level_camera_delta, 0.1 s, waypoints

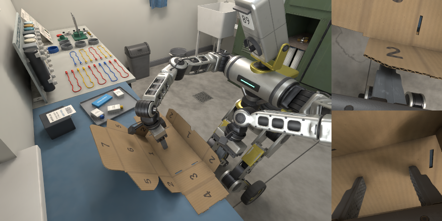R -34 611 526, 22 97 13, -51 0 86, 64. L 187 604 424, -32 94 -12, -50 -6 87, 0. Base. Camera 1428, -1 64 77, 100 2 0

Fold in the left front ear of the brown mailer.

R500514500500501499501 L482489474499500501500 B500500500
